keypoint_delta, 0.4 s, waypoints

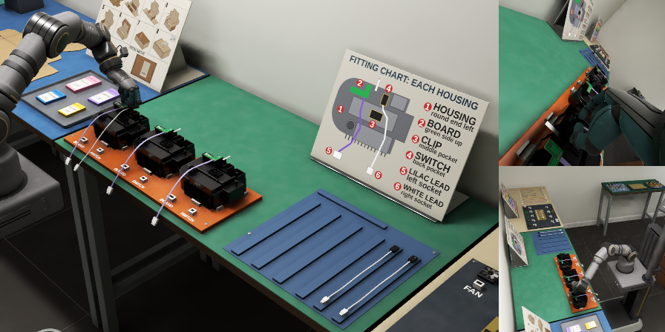R -337 985 1812, 4 100 -6, 69 -7 -72, 3, tips 13 27 90, 15 48 92, 5 38 52. Base. Camera 1079, -1 55 84, 100 1 0

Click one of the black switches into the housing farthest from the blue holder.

R497508502504500499498500505t501508496i501493496m500500500 B500500500
